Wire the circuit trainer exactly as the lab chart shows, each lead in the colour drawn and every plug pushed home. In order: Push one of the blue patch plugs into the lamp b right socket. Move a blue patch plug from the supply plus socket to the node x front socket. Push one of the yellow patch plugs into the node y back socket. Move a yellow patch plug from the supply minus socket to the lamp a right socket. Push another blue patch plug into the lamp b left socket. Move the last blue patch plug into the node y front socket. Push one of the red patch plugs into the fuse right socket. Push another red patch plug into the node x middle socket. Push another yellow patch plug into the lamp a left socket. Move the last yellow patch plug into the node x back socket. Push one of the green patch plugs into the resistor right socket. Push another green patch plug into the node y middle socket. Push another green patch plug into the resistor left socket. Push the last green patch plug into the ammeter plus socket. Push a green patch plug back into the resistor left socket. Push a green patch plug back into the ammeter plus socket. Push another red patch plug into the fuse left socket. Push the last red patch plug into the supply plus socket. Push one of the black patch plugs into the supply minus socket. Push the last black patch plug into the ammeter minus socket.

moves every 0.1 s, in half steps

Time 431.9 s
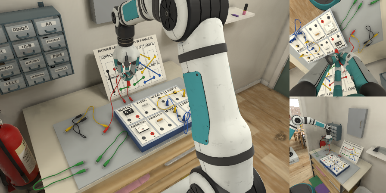C539 R482628440501600500435500576004t500494649i510499647m505510648r493510648l489498648e523534351

R425438454499512502500
R424442450500512500500
R424448444500512500500
R428454435503510503500
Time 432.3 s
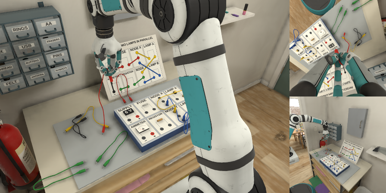C539 R465616429500600501442500581004t500494649i510499647m505510648r493510648l489498648e519531345

R437460428504508505500
R446470424504506505500
R453480426
R462486436
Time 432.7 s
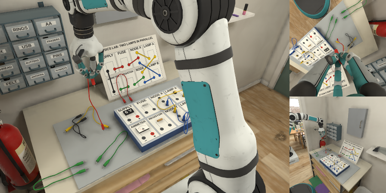C539 R452610413498600504446496584004t500494649i510499647m505510648r493510648l489498648e519527335

R471490446
R480492458
R488494470
R496496485
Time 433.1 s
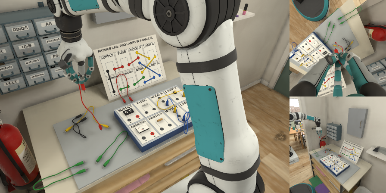C539 R447608404498600503446496584004t500494649i510499647m505510648r493510648l489498648e519526331

R501498496498500501500
hold
hold
hold
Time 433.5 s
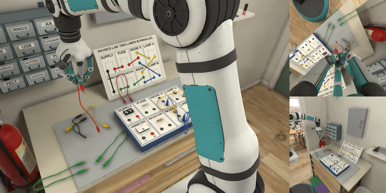C539 R446608404498600502446497584004t500494649i510499647m505510648r493510648l489498648e519526332

hold
R506498498
hold
hold
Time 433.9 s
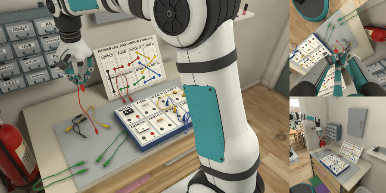C539 R446608404498600502446497584004t500494649i510499647m505510648r493510648l489498648e519526331

hold
hold
hold
hold
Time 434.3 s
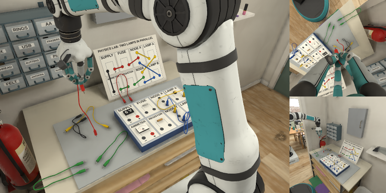C539 R446608404498600502446497584004t500494649i510499647m505510648r493510648l489498648e519526331

hold
hold
hold
hold
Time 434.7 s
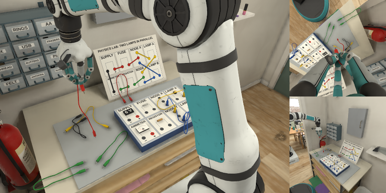C539 R446608404498600502446497584004t500494649i510499647m505510648r493510648l489498648e519526331

hold
hold
hold
hold
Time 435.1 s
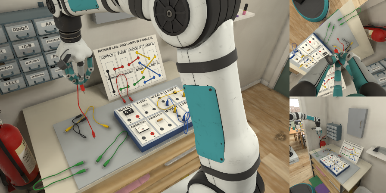C539 R446608404498600502446497584004t500494649i510499647m505510648r493510648l489498648e519526331

hold
hold
hold
hold
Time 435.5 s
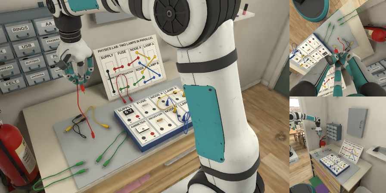C539 R446608404498600502446497584004t500494649i510499647m505510648r493510649l489498648e519526331

hold
hold
hold
hold
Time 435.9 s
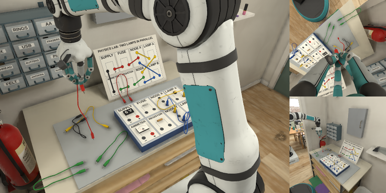C539 R446608404498600502446497584004t500494649i510499647m505510648r493510649l489498648e519526331

hold
hold
hold
hold
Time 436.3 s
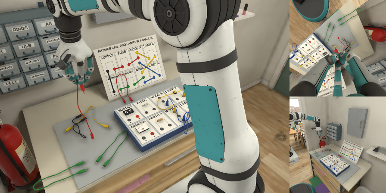C539 R446608404498600502446497584004t500494649i510499647m505510648r493510649l489498648e519526331

hold
hold
hold
hold
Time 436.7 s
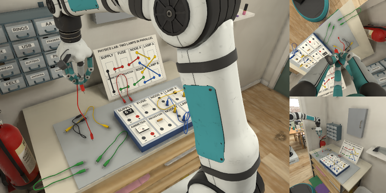C539 R446608404498600502446497584004t500494649i510499647m505510648r493510649l489498648e519526331

R504498499
R507506496
R511516493
R511522493498500499500
